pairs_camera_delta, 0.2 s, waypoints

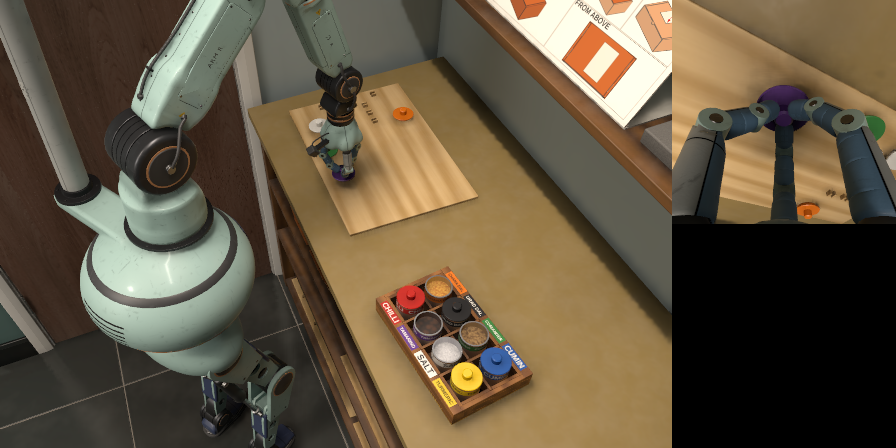R 16 -130 1487, 4 66 75, -28 -71 64, 12, tips 0 -13 145, 11 6 146, -13 8 146. Base. Camera 1090, -4 -66 -75

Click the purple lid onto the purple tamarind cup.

position x=+19 y=+32 z=-43 rotation rx=-0.2 ry=+0.1 rz=+0.0 grip=-12 thumb thumb_x=+0 thumb_y=+16 thumb_z=-9 index index_x=-22 index_y=-12 index_z=-15 middle middle_x=+22 middle_y=-13 middle_z=-16
